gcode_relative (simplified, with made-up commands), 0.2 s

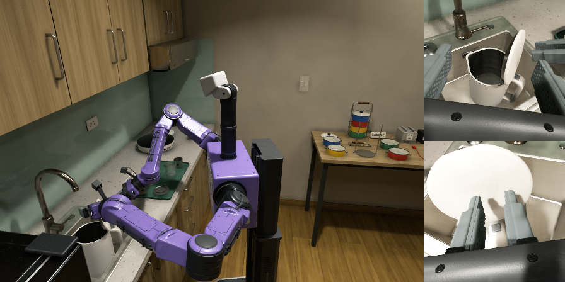R 560 -40 965, 82 25 -51, 25 -96 -7, 26. L 562 142 1082, 57 -72 -40, -80 -60 -6, 94. Base. Camera 206 1048 1705, -8 -92 -39, -100 9 -2

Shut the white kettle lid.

T1 G91 G1 X32.9 Y14.2 Z-7.7 A-1.0 B0.0 C0.5 S25.7
